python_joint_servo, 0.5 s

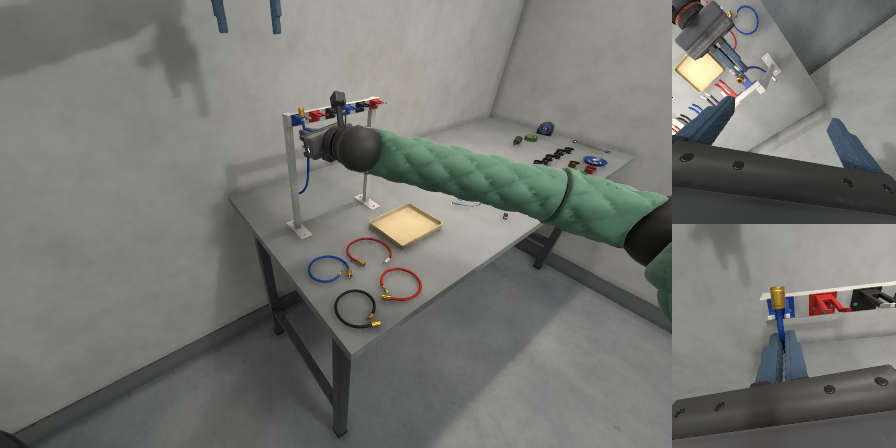R joints 85 19 -83 105 -162 39 62, 806 272 325, 64 76 -14, 77 -63 12, 6. L joints 141 44 -125 82 123 -99 30, 798 378 540, 0 0 -100, 0 100 0, 110. Torso joints 599. Camera 149 26 573, 77 20 -60, 25 -97 0
right.servo_j([1.479, 0.327, -1.443, 1.841, -2.835, 0.682, 1.086])
right.gripper.move(0.006)
left.servo_j([2.463, 0.764, -2.173, 1.437, 2.151, -1.727, 0.527])
left.gripper.move(0.110)
torso.move(0.599)

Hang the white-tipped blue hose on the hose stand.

right.servo_j([1.476, 0.327, -1.443, 1.841, -2.837, 0.682, 1.085])
right.gripper.move(0.000)
